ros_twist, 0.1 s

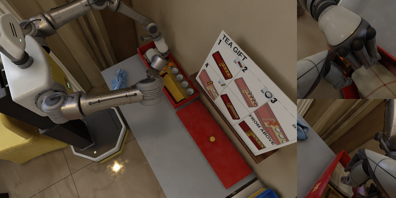R 664 20 85, 25 24 -94, -7 97 23, 7, tips 16 34 135, 17 67 135, 7 47 80, -11 44 72. L 752 20 84, 25 21 -94, -6 98 20, 8, tips 16 -33 134, 17 -68 136, 7 -47 80, -11 -43 71. Base. Camera 333 -672 1169, 14 37 -92, 87 -48 -6

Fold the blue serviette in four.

right_twist: {linear: {x: -0.021, y: -0.015, z: 0.059}, angular: {x: -0.15, y: 0.03, z: -0.15}}
right_gripper: {position: 0.006}
right_thumb: {thumb_x: 0.000, thumb_y: 0.000, thumb_z: 0.000}
right_index: {index_x: 0.000, index_y: 0.000, index_z: 0.000}
right_middle: {middle_x: 0.000, middle_y: 0.000, middle_z: 0.000}
right_ring: {ring_x: 0.000, ring_y: 0.000, ring_z: 0.000}
left_twist: {linear: {x: -0.016, y: 0.003, z: 0.060}, angular: {x: -0.19, y: -0.01, z: -0.09}}
left_gripper: {position: 0.008}
left_thumb: {thumb_x: 0.000, thumb_y: 0.000, thumb_z: 0.000}
left_index: {index_x: 0.000, index_y: 0.000, index_z: 0.000}
left_middle: {middle_x: 0.000, middle_y: 0.000, middle_z: 0.000}
left_ring: {ring_x: 0.000, ring_y: 0.000, ring_z: 0.000}
cmd_vel: {linear: {x: 0.000, y: 0.000}, angular: {z: 0.00}}
